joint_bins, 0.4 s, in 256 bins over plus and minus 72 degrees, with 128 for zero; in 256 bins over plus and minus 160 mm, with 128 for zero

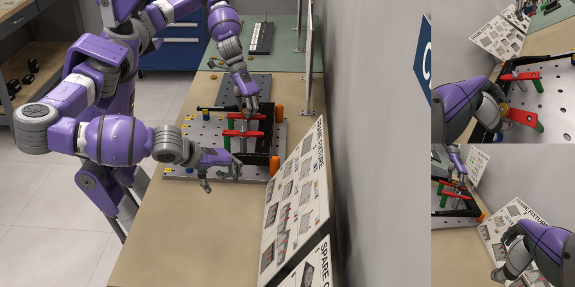R joints 84 102 -76 114 118 -38 -38, 392 -380 163, 14 10 -98, 80 57 17, 62, tips 15 8 124, 23 85 125, 6 85 126, -10 41 66. L joints 128 50 -129 126 61 -32 41, 411 93 102, -1 0 -100, -65 76 1, 35, tips 15 -21 125, 24 -72 125, 6 -71 125, -10 -41 66. Torso joints 494. Base. Camera 557 -1336 924, -15 82 -55, 99 14 -6

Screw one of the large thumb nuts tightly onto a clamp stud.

128 128 128 128 128 128 128 163 128 128 128 128 128 128 128 128 128 128 128 128 105 120 154 140 99 65 208 93 128 128 128 128 128 128 128 128 128 128 128 128 128 128 128 128
